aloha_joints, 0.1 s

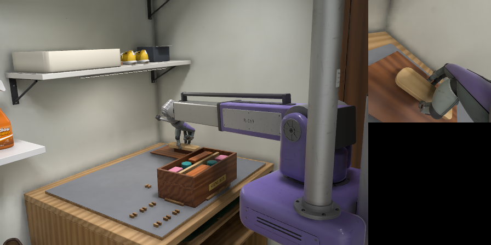R joints 11 85 304 -35 -71 74, 860 -248 60, 0 0 -100, 23 -97 0, 44, tips 15 17 122, 24 76 123, 6 76 123, -9 26 75, -16 29 61. Torso joints 694. Base. Camera -354 779 535, 74 -63 -22, -65 -76 -3
[0.185, 1.479, 0.304, -0.618, -1.244, 1.286, 0.47, 0.015, 0.017, 0.122, 0.024, 0.076, 0.123, 0.006, 0.076, 0.123, -0.009, 0.026, 0.075, -0.016, 0.029, 0.061, 0.694, 0.000, 0.000, 0.000]

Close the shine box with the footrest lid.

[0.185, 1.479, 0.304, -0.619, -1.244, 1.287, 0.32, 0.017, 0.046, 0.114, 0.023, 0.060, 0.121, 0.006, 0.060, 0.118, -0.009, 0.027, 0.078, -0.016, 0.029, 0.061, 0.694, 0.000, 0.000, 0.000]
